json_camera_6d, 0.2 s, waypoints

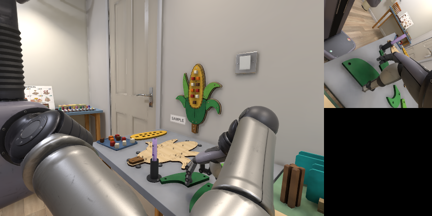R 106 196 403, -2 99 14, -77 -10 63, 77, tips 12 -6 105, 20 84 105, 5 84 105, -8 34 55. Base. Camera 286, 2 -99 -13
{"arm": {"position": [0.106, 0.196, 0.403], "rotation": [-0.634, 0.095, -0.767, -0.773, -0.104, 0.626], "gripper": 0.077, "thumb": [0.012, -0.006, 0.105], "index": [0.020, 0.084, 0.105], "middle": [0.005, 0.084, 0.105], "ring": [-0.008, 0.034, 0.055]}, "base": [0.000, 0.000, 0.000]}

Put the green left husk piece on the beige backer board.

{"arm": {"position": [0.107, 0.201, 0.402], "rotation": [-0.632, 0.091, -0.770, -0.775, -0.100, 0.624], "gripper": 0.077, "thumb": [0.012, -0.006, 0.105], "index": [0.020, 0.085, 0.105], "middle": [0.005, 0.084, 0.105], "ring": [-0.008, 0.033, 0.055]}, "base": [0.000, 0.000, 0.000]}
